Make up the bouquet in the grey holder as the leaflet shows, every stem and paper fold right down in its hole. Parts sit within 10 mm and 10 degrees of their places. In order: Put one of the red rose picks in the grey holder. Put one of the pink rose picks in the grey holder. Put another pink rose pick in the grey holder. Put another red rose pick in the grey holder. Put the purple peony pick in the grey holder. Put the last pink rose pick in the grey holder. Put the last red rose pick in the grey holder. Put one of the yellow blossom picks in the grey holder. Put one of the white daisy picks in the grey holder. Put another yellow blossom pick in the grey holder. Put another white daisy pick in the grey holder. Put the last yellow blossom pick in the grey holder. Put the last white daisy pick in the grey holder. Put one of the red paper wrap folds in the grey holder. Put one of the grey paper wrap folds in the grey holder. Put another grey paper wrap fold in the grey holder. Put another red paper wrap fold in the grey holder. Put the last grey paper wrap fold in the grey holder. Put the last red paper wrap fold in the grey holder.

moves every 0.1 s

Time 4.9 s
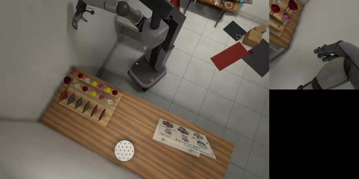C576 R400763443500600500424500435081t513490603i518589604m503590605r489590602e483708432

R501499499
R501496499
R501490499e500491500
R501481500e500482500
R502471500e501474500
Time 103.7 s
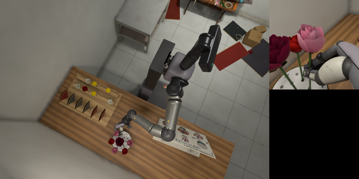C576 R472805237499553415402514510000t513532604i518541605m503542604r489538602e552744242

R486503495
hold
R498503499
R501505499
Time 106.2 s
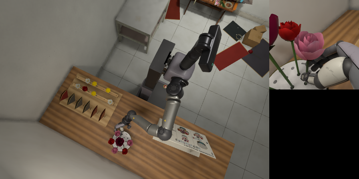C576 R472813238499553415401514510017t512524605i518552606m503553605r489552603e547746243

R501480536i500508499r501507499
R502479542i500502499r500504500
R502476542
R502475537
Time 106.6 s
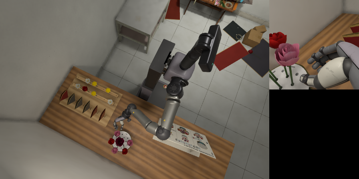C576 R472807250499553415402514510022t513522605i518557605m503556605r489557602e545747244

R501474526
R501475514
R501481506500500501500
hold
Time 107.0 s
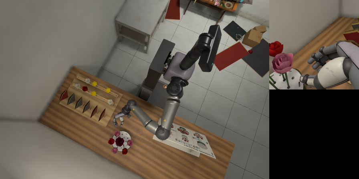C576 R472800255499553415401514510023t512522605i518557605m503557605r489557602e545747244

hold
R502498501500500500500m501500500
hold
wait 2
R501499500
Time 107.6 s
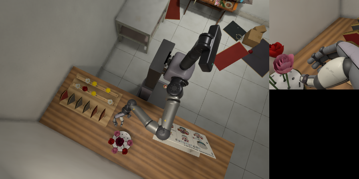C576 R472799255499553415401514510023t512522605i518557605m504557605r489557602e545747244

Re498493502
Re495488503
hold
Re494486504
